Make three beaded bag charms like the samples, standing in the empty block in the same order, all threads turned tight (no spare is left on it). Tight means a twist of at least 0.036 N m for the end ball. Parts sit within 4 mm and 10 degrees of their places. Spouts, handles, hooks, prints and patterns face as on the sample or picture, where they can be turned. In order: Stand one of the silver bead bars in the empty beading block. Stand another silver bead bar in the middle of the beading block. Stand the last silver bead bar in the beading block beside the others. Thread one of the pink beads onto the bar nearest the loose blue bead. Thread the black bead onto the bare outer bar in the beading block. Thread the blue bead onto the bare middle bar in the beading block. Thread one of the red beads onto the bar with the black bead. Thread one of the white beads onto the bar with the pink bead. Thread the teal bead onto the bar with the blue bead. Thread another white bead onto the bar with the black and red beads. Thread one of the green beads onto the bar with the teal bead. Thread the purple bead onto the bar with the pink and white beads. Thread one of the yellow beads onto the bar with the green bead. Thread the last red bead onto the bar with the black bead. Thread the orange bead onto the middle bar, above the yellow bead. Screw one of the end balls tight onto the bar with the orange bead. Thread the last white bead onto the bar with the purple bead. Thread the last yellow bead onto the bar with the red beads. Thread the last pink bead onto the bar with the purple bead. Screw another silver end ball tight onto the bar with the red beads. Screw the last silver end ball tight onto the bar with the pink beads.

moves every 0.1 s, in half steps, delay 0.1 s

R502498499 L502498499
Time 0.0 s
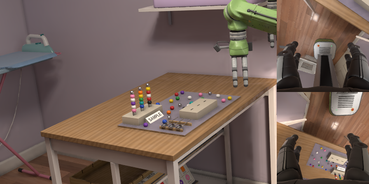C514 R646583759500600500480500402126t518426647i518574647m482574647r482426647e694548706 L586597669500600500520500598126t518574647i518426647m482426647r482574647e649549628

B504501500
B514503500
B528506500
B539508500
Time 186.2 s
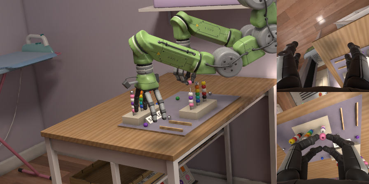C514 R541610734501600501421501439015t518484647i518515647m482507644r482491643e615571735 L498613647501600500458500591126t518574647i518426647m482426647r482574647e571575652

hold
hold
R504510499
R506518498
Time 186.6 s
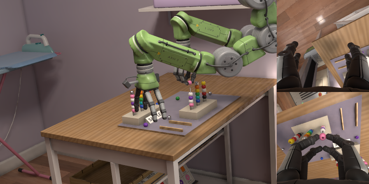C514 R541610734500600500421500438015t518484647i518515647m482507644r482491643e615571736 L498613647501600500458500591126t518574647i518426647m482426647r482574647e571575652

R506524498
R503524500500500503500
R503526500
R503526500t500505498i500493497
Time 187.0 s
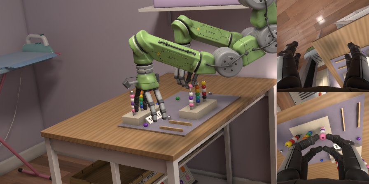C514 R542615733500600500421500438015t518484647i518515647m482507644r482491643e616574735 L498613647501600500458500591126t518574647i518426647m482426647r482574647e571575652

R503518500t500502499i500498499
Rt500499500i500501500m500501500r500499500
Rt500499500i500501500m500502500r500498500
Rt500498500i500502500m500503500r500497500
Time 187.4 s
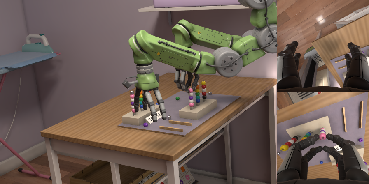C514 R542619733499600500421500438016t518484647i518516647m482507644r482491643e617577736 L498613647501600500458500591126t518574647i518426647m482426647r482574647e571575652

Rt500497500i500502500m500503500r500497500
Rt500496500i500503500m500504500r500496500
Rt500498500i500503500m500508502r500495502
Rm500508502r500494502
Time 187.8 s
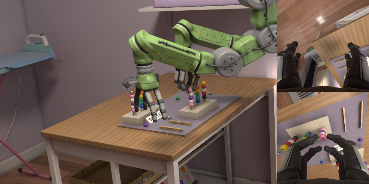C514 R542619733499600500421499438022t518480647i518519647m482510644r482488643e617577736 L498613647501600500458500591126t518574647i518426647m482426647r482574647e571575652

Rm500507502r500494502
Rm500505501
Rm500503501r500497501
Rr500498501
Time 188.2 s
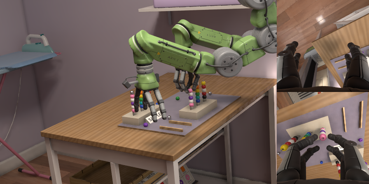C514 R542619733499600500421499438025t518480647i518521647m482518646r482482645e617577736 L498613647501600500458500591126t518574647i518426647m482426647r482574647e571575652

hold
hold
R505478507t500502499i500496499m500497499r500503499
R509456516t500506498i500491497m500492497r500508497
R521448544500496500500t500502499i500497499m500497499r500502499
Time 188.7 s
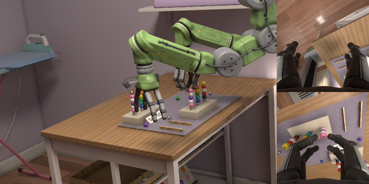C514 R542616734499600500421499438022t518481646i518519646m482519646r482481646e617576736 L498613647501600500458500591126t518574647i518426647m482426647r482574647e571575652

R532454573500490500500t500504499i500494498m500494499r500505499
R540474594500484500500t500497501i500504501m500504502r500496502
R545494603502480499500
R546514605500476497500i500505502
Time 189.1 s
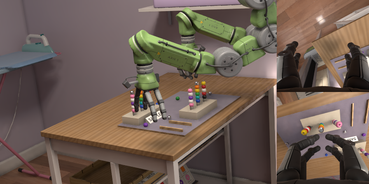C514 R549609750499600500427499432016t518483646i518516645m482515646r482484646e621571740 L498613647501600500458500591126t518574647i518426647m482426647r482574647e571575652

R543524602500476497500
R544532599502476499500
R544536599503476500500
R543542597503476500500
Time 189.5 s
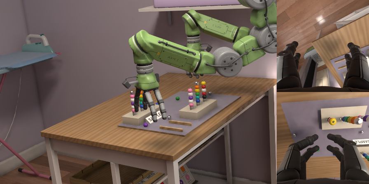C514 R558614771500600499440499420022t518481646i518519647m482519647r482481646e627572745 L498613647501600500458500591126t518574647i518426647m482426647r482574647e571575652

R540546594500476500500
R540552590500476500500
R539556588503478500500
R537566582503482500500
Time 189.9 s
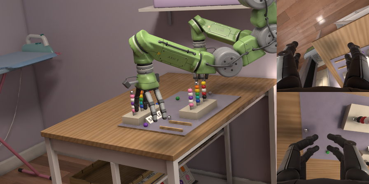C514 R566624791500600499455499411022t518481646i518519647m482519647r482481646e630576750 L498613647501600500458500591126t518574647i518426647m482426647r482574647e571575652

R532570573503488500500
R525566551503492500500
R513552528
R505530511
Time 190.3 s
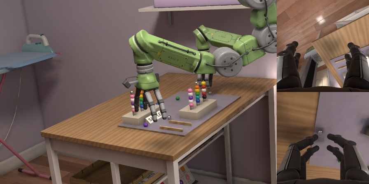C514 R572638804500600500463499407022t518481646i518519647m482519647r482481646e631580754 L498613647501600500458500591126t518574647i518426647m482426647r482574647e571575652

hold
hold
R502498499500500500500
hold
R500500500
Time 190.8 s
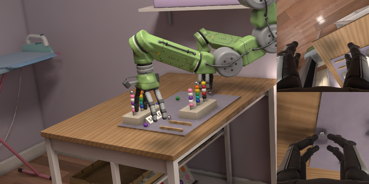C514 R572641805500600500463500407022t518481646i518519647m482519647r482481646e631581755 L498613647501600500458500591126t518574647i518426647m482426647r482574647e571575652

R500512500
R500522503t500502501i500497500m500497500r500503500
R500528503t500504501i500495500m500496500r500504500
R501526502500500500500t500504500m500496500r500504500
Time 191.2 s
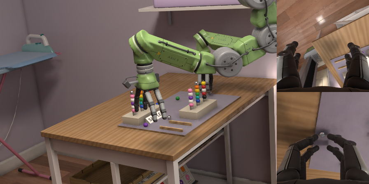C514 R572643805500600500463500407022t518481646i518519647m482518647r482482647e631582755 L498613647501600500458500591126t518574647i518426647m482426647r482574647e571575652

R502516499t500503499i500495499m500495499r500505499
Rt500507498i500490497m500490497r500510497
R502502499t500503500i500497500m500498500r500502500
Rt501500500i500499500r500499501
